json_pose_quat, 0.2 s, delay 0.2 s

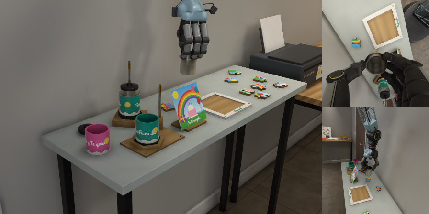R 562 -446 1056, -1 3 -100, -48 88 4, 53, tips 0 -36 176, 30 28 177, 0 40 178, -30 28 177. Camera 481 844 1398, 12 -91 -40, -99 -14 2
{"arm": {"position": [0.562, -0.446, 1.056], "rotation": [0.002, 0.247, -0.969, -0.018], "gripper": 0.053, "thumb": [0.000, -0.036, 0.176], "index": [0.030, 0.028, 0.177], "middle": [0.000, 0.040, 0.178], "ring": [-0.030, 0.028, 0.177]}}

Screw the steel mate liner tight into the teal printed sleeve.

{"arm": {"position": [0.590, -0.343, 1.107], "rotation": [0.006, 0.368, -0.929, -0.020], "gripper": 0.038, "thumb": [0.000, -0.025, 0.173], "index": [0.030, 0.024, 0.176], "middle": [0.000, 0.028, 0.176], "ring": [-0.030, 0.025, 0.176]}}
